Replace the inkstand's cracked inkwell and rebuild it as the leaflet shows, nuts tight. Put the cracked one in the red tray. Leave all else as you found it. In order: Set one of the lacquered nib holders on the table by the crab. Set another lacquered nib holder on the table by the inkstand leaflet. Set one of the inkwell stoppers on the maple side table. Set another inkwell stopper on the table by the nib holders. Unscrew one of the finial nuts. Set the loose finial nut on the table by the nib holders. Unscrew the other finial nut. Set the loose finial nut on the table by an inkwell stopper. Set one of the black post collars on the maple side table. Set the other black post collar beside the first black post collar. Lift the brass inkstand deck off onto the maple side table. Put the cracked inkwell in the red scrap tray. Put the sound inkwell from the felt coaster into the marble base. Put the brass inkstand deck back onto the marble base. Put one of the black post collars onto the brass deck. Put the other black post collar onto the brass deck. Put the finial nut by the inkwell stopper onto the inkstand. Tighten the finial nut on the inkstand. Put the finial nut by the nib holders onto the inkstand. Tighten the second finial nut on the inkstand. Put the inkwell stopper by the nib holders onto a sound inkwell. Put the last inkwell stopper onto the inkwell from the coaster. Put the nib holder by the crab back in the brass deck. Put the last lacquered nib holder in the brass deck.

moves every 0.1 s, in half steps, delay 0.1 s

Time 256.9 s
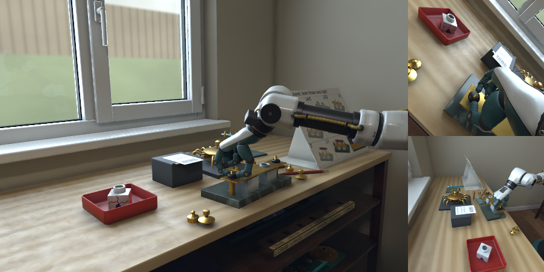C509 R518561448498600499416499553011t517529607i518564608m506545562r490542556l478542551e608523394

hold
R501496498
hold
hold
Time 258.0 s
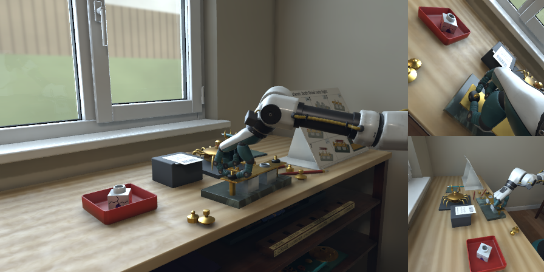C509 R518561448498600499415499553011t517529607i518564608m506545562r490542556l478542551e608523394

Rt499496500i500503500r500499500
Rt500494502i500505500
Rt499492500i499508499m500499505r500500503l500498504
Rt500496500m500498507r500499504l500499503
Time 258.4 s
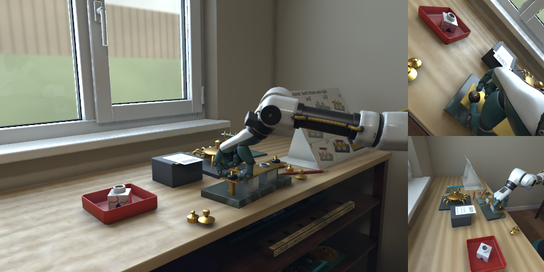C509 R518562448499600499415499553017t517524607i518568608m506545562r490542556l478542551e608523394

Ri499503499m500499508r500499507l501498505
R499492498m500500506l500500503
R499474498i500499500m500500504r500500504l500500503
R499456498t500501500m500500503r500500502l500500502
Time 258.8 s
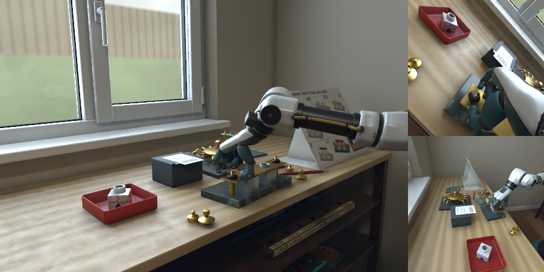C509 R518560448499600499416499554022t517521607i517573607m506544572r490540564l478540557e608523395

R501450498500500500500r500500502
R501458498l501500501
R501472498l501500501
hold
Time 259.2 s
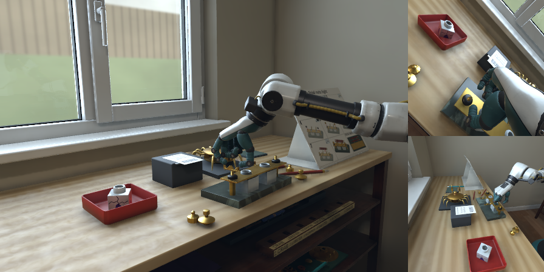C509 R518553448499600499416499554021t517522607i517572607m506544574r490540566l478540558e609520397

Rl500499501
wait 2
Rt500499501i500501503m500500501
Rt501494508i500508511m499501512
Rt502483516i501520517m499514535
Rt499473515i504527513m499537546
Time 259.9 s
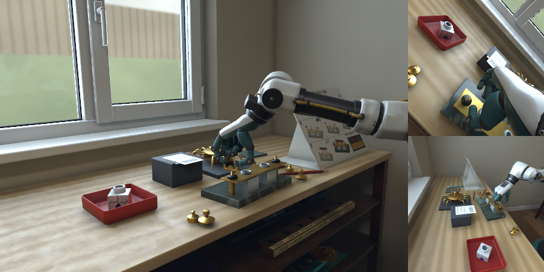C509 R518553448499600499416499554024t517520610i516575613m506543578r490540566l478539560e609519398

Rt500474507i507522504m501557535
Rt498485500m501546514
Rt498493498m501527501
Rt498497499
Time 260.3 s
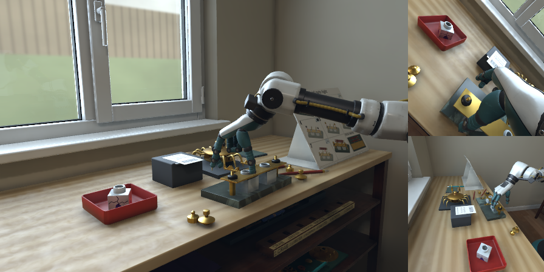C509 R518553448499600499416499554095t517491624i523605625m506597626r490540566l478539560e609519397

hold
hold
hold
R493498487500512500500t500514502i500492501m500492500
R484502477500524500500t500517502i500488501m500488500
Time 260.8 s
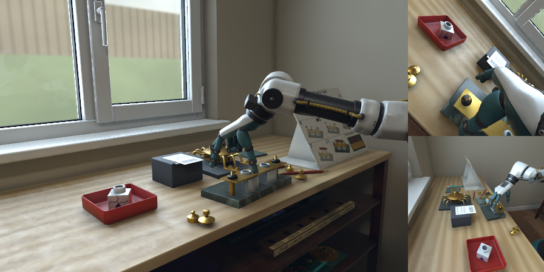C509 R518553448499600499416499554096t515488623i523605624m506607625r490540566l478539560e609519397

R475506467500534500500t500515501i501490500m500488500
R472508464499538498500t500511500i501495499m500488500
R471508462499540498500t500511500i500492499m500488500
R471508462499540498500t500513500i500490500m500488500
